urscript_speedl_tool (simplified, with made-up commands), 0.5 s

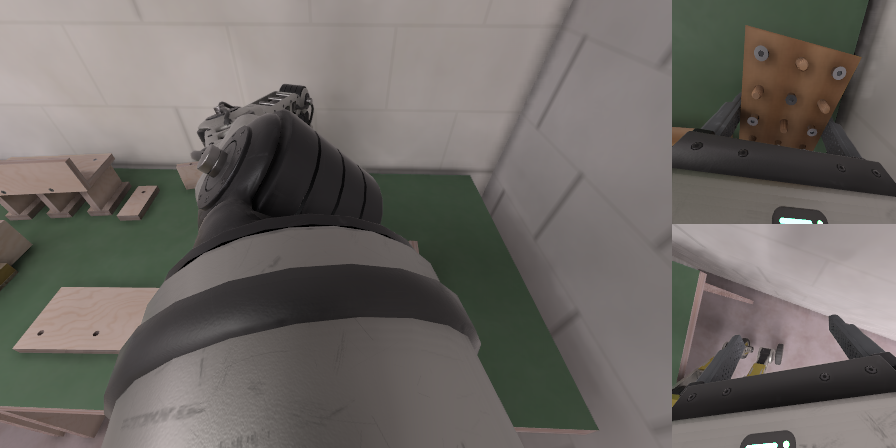R 336 241 -284, 33 93 19, 50 -1 -86, 110. L -97 473 681, 0 100 4, 25 -3 97, 90. Base. Head 80 45. Camera 544, 0 71 71, 100 0 0

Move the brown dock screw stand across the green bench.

right: speedl(in_tool([0.000, 0.000, 0.000, 0.00, 0.00, 0.00]), a=5)
right: rq_move(0)
left: speedl(in_tool([-0.068, 0.021, -0.041, -0.11, 0.00, 0.72]), a=5)
left: rq_move(70)
set_base([0.000, 0.000, 0.000])
set_head([0.00, 0.00])
